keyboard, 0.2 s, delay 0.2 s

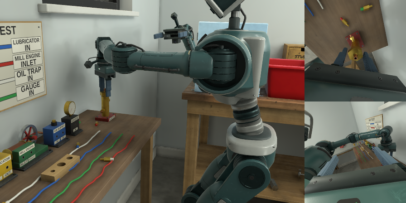R 72 72 1371, -45 7 -89, -88 10 46, 110. L -199 316 1268, 1 100 1, -57 -1 82, 48. Base. Camera 438, 1 27 96, 100 -2 0

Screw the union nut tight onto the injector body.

L> q2
